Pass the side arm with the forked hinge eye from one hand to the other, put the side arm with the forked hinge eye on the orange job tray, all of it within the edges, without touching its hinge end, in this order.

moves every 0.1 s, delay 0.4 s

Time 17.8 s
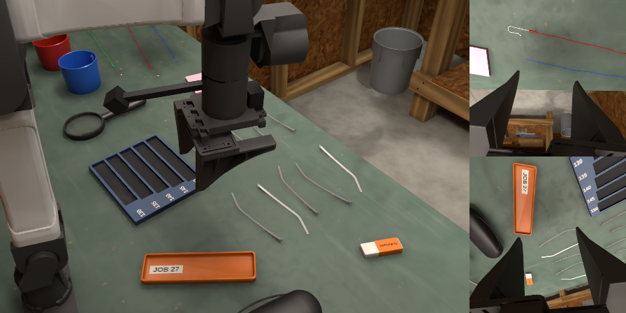C542 R482615369500600501460499592075 L444622518501600500459501591075

hold
R502501502500502500500
R506503504500504499495
R514506510500510499500
R523510515499516497495
R531514521499523496500
R536516524499527495496
R539518526499530494500
R541518527499532494496
R542519527498533494500
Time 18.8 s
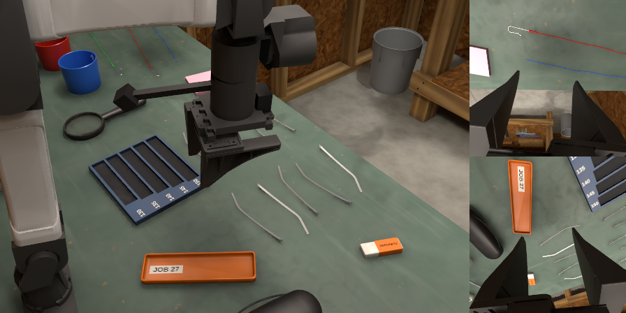C542 R486617373500600501469500595065 L444622518501600500459501591075

R542519527498533494496
R542519527498533494500
R541519526498533494495
R540519526498533494500
R540519526498533494496
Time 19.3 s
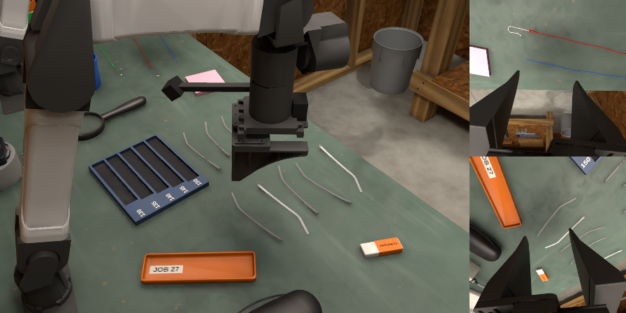C542 R498623381504600499498501600053 L444622518501600500459501591075

R540520526498533494500
R540521526498534495497
R539524524498533495500
R536529522498533496500
R529529518498529497500
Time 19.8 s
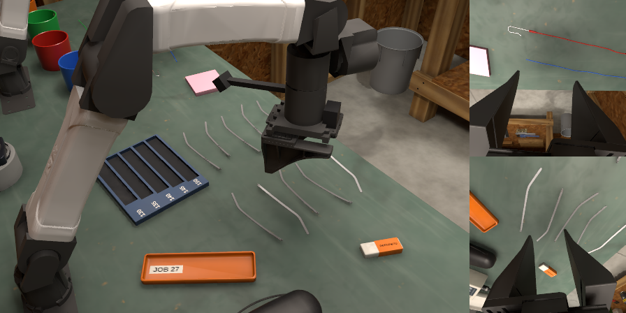C542 R514631392510599494536502593044 L444622518501600500459501591075

R523526514498524498500
R515517509498518498500
R508510504
hold
hold
